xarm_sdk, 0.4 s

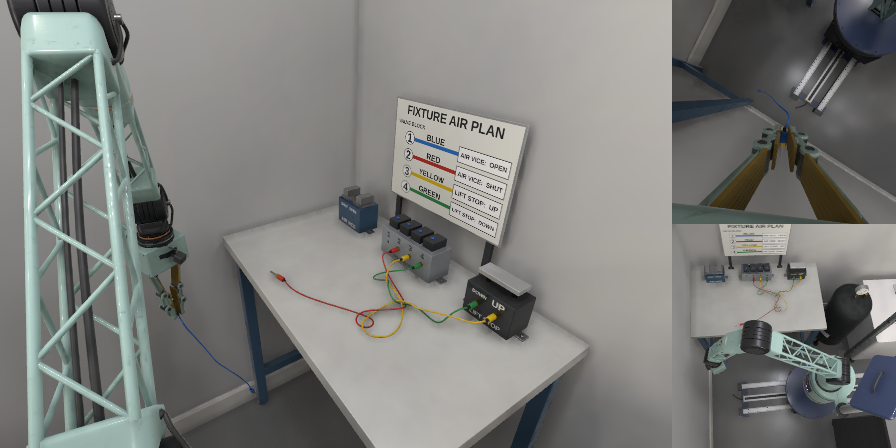R 741 -144 743, 2 0 -100, -42 91 -1, 13. Camera -235 -86 1485, 74 -47 -48, -54 -84 0
arm.set_servo_cartesian([741.2, -143.9, 742.5, -179.7, 1.0, -155.4])
arm.set_gripper_position(61)

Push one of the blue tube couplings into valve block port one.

arm.set_servo_cartesian([733.2, -148.0, 840.4, -179.9, 0.0, -173.0])
arm.set_gripper_position(34)
